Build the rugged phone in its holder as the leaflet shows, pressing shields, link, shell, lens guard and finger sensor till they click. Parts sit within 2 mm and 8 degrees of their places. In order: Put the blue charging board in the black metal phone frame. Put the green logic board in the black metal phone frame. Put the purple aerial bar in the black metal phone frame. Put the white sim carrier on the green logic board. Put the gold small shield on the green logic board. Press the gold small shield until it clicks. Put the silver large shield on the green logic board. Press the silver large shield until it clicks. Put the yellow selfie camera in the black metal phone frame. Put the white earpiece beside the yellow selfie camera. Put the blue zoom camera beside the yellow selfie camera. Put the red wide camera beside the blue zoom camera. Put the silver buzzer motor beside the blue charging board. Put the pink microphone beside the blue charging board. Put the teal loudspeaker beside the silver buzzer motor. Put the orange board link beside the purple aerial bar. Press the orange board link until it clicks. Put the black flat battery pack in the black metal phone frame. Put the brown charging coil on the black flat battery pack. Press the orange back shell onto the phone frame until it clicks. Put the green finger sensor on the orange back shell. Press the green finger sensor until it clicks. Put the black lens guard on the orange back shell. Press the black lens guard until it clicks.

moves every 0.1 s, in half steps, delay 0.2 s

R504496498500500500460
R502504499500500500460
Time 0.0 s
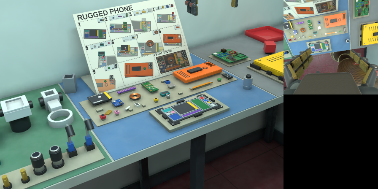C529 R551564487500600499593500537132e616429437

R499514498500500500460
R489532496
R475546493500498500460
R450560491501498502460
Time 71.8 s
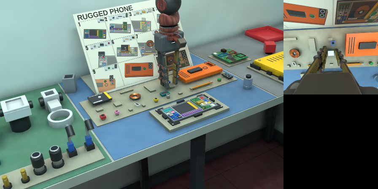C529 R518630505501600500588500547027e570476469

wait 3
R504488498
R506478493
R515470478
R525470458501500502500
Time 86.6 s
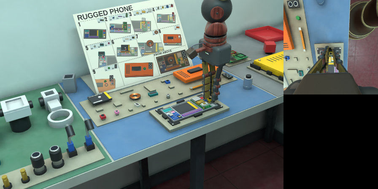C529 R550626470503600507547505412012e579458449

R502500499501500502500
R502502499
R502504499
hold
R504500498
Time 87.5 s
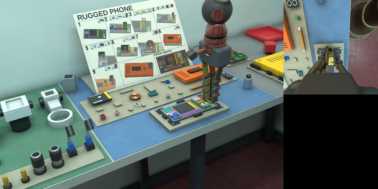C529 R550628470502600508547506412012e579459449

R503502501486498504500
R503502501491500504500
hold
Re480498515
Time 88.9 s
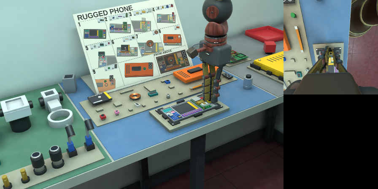C529 R550628470500600500547500412013e578459454

hold
hold
R502488499
R500480500498498501500
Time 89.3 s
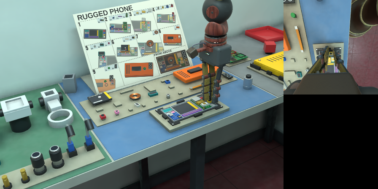C529 R550628470500600500547500412016e578459454

R487476501498488501503
R474480500500474500500
R451486502500460500500
R436490504500448500500
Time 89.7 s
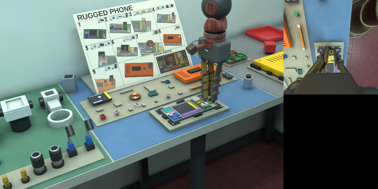C529 R547625470500600499554500416017e579457453

R424492507500438500500
R420492507501430502500
R415494506501426502500
R415496505500426500500
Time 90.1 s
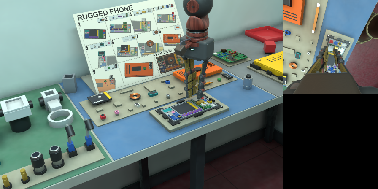C529 R532624472500600499583499444020e573460451

R413496505500428500500
R413496505501428502500
R415498506501428502500
R415498506501428502500
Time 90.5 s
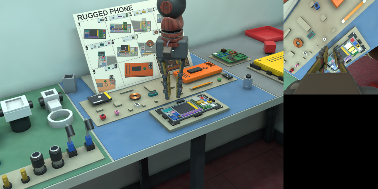C529 R514624473501600499600499492020e566466450

R417500506499428503500
R419502505499432503500
R434506505501442502500
R447508504501454502500
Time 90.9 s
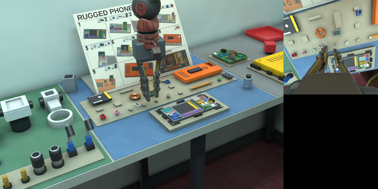C529 R497625474501600499591500541020e559473450

R468510501501470502500
R483512501501484502500
hold
R500500500
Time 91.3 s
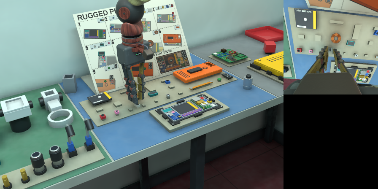C529 R489628475501600499579500561020e555479450

hold
R504496498500500500500
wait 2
R502502499
R502508499
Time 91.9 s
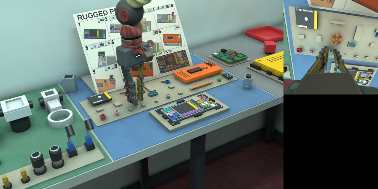C529 R489628475501600499579500562020e555480450

R502512499
R502508499
R504504498
R504500498
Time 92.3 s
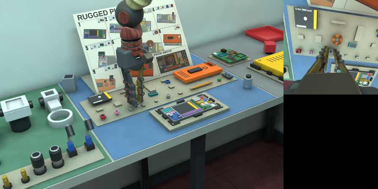C529 R488630475501600499579500562020e554482450

hold
hold
Re485508505
hold
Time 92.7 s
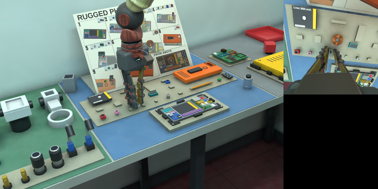C529 R489631475501600499579500562020e554482450

hold
hold
hold
R504496498500500500491
hold
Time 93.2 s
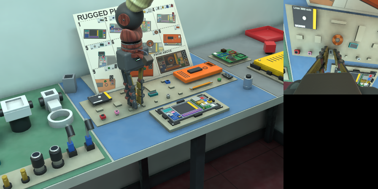C529 R489631475501600499579500562020e553482450

hold
hold
R502496499
hold
hold
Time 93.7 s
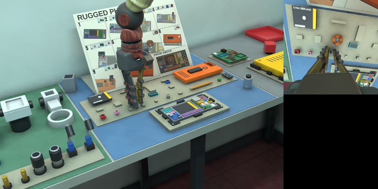C529 R489631475501600499579500562012e553482450

hold
R504488498
R506478499
R520468496499502503500
R537464495499504503500
R563466490498506505500
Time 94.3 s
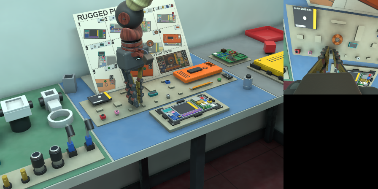C529 R489629475501600499579500562012e555479450

R582472488498506505500
R600482485498506505500
R605486485498508505500
R606492482496508506500
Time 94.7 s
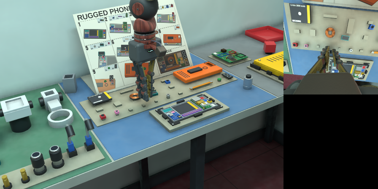C529 R502623473497600498581504559012e564467450

R606494482496508506500
R607498484496508506500
R607498484498508505500
R605500485499508507500e542480512
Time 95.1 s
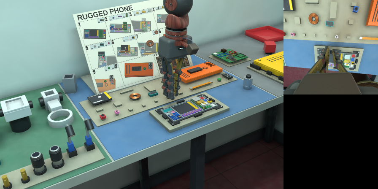C529 R523622470492600497584509554012e574459451

R598502485499508507500
R584506487498508505500
R565508489
R544512492498502501500
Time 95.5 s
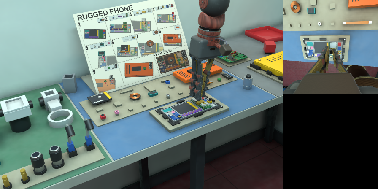C529 R543623467486599496586514549012e585456451

R524514496
R510510498
hold
hold
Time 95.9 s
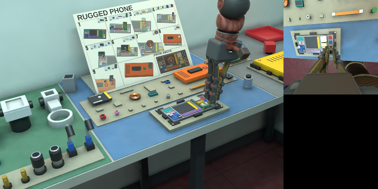C529 R550626466485599495587515547012e589458451

hold
hold
R502498499501502502500
R501500497
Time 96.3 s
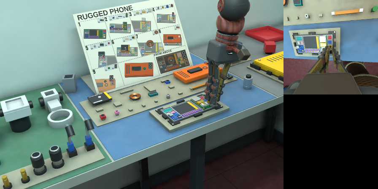C529 R550626466485599495587515547012e589458451

R501502497
hold
R502502499
hold
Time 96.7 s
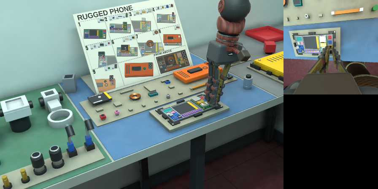C529 R550627466485599496587515546012e589459451

R504500498
R504498500497500499500
R504500500495500498500
R504502500495500498500
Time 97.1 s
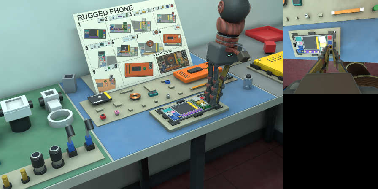C529 R550627466485599495587516546012e589459451

R504502498497500497500
hold
R504498498
hold
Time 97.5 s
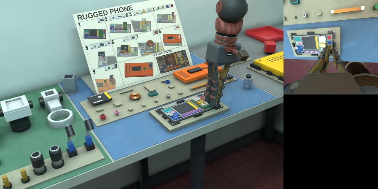C529 R550628466487599492587515546012e587460453

hold
R504498498500500500505
hold
hold
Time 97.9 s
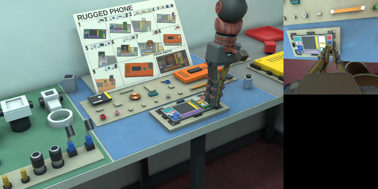C529 R550628466487599492587515546012e587460453

hold
hold
hold
hold
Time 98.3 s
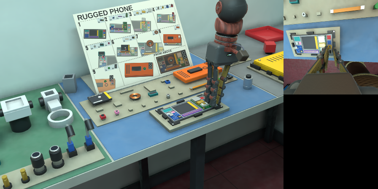C529 R551628466487599492587515546017e587460453

hold
R502488499500498500506
R502480504500496500500
R494480516500488500500
R486486528502476499500
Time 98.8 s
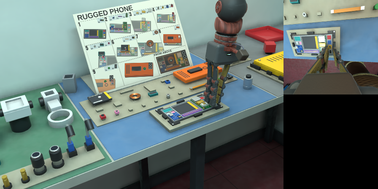C529 R550626466487599492587515547017e587458453

R473492542503462497500
R461494556503450497500
R454496570505440496500
R453494577507434495500
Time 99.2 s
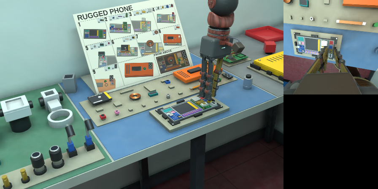C529 R545625474491599491573513567023e584459458

R452494580507432497500
R450494581507432497500
R449498579508432499500
R448498580509432500500
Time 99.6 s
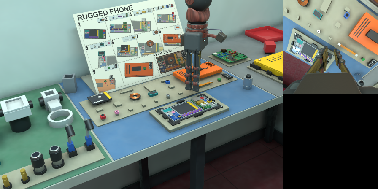C529 R535624490498600491535509593023e579464464

R451500578509434500500
R454498575509438500500
R462502563507446501500
R467504549507456501500
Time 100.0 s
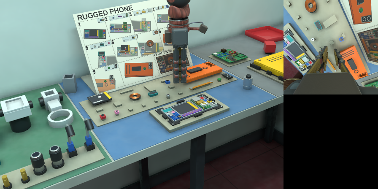C529 R525625506501600496490504599023e575472470

R481508530505472502500
R488508516503484503500
hold
R501498502
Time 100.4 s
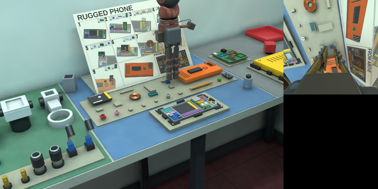C529 R519627514501600499468501595023e572477472

hold
hold
hold
R502502499500498500500
R502508499
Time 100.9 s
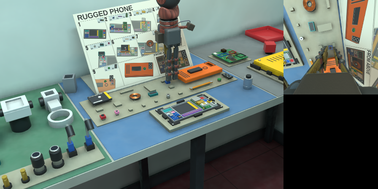C529 R519627514501600499467501594023e572477472

R504512498
R504510498
R504506498
R502502499
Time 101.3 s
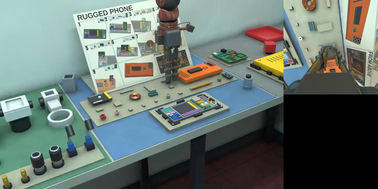C529 R519630514501600499466501594023e572479473

hold
hold
hold
R502496499500500500491
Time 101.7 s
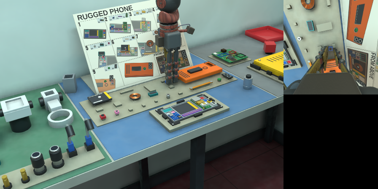C529 R519631514501600499466501594023e571479473

hold
hold
hold
hold
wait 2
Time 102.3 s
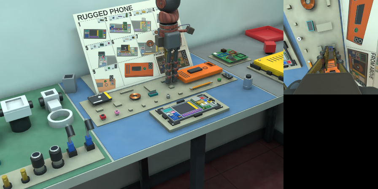C529 R519631514501600499466501594016e571479473

hold
R503488497
R506478493
R516468478500498500500
R531468460497496499500
R544472437496492495500
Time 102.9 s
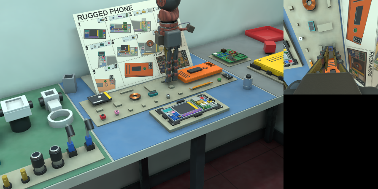C529 R520628513501600499466501594016e572476472

R557482421493490494500
R564488407492490492500
R569492404492490492500
R568496405492490492500
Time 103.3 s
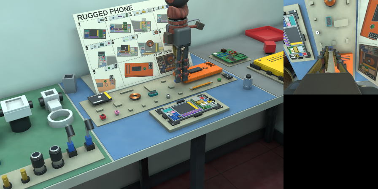C529 R530624498504600496461506592016e576468465

R565498408492490492500
R555500421493490494500
R544502437494492496500
R531506460
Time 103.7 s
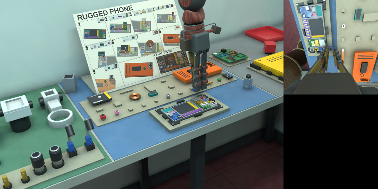C529 R543624480509599492455511588016e578462458

R518506477497498497500
R509504490
hold
hold
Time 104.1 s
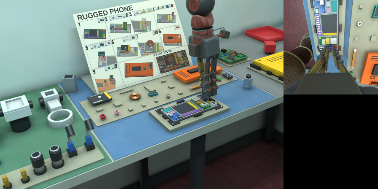C529 R547626474511599490453514587016e578462457

hold
R502498499
R502500499
R502502499498498501500
hold
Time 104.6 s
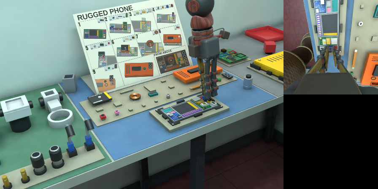C529 R547626474511599490453514587016e578462457

R502500499
R502500499
R502500499501500502500
R500498500500500504500
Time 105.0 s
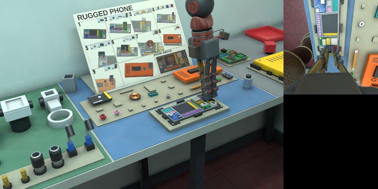C529 R547627474511599489452515587016e578463458

R503498501498500505500
R503500501497500508500
hold
hold
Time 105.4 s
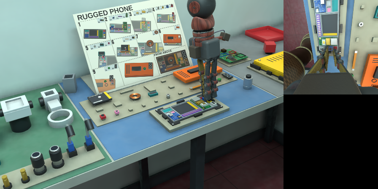C529 R547627475508599488452514586016e579463458

hold
R504498498500500500505
hold
hold
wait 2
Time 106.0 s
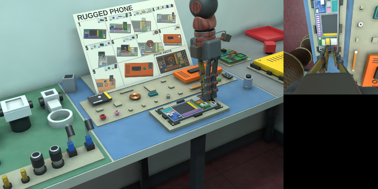C529 R547628475506599488452514586016e579463459

hold
hold
hold
hold
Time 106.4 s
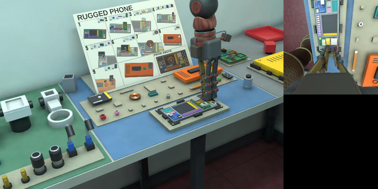C529 R547627475506599488452514586019e579463459

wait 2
R502488499
R497480499500502500503
R481478495500512500500
R461484491503522501500
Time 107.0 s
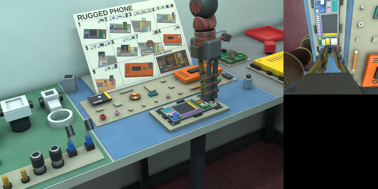C529 R547627475507599488452514586021e580462458

R433488486503536501500
R412490479503548501500
R396494476504558500500
R386494474505562502500
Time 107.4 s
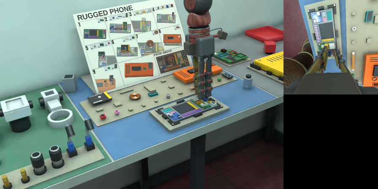C529 R537624473504599488468512594024e575463455

R381494473505566502500
R380494474505566502500
R380496474504566500500
R381496471504566500500
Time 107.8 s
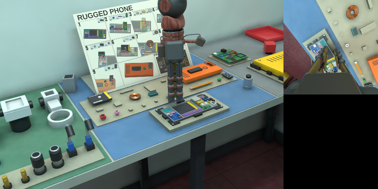C529 R514624468500600491511509599024e566468449

R381496471506568499500
R381496473506568499500
R384496474504566498500
R391498476504562498500
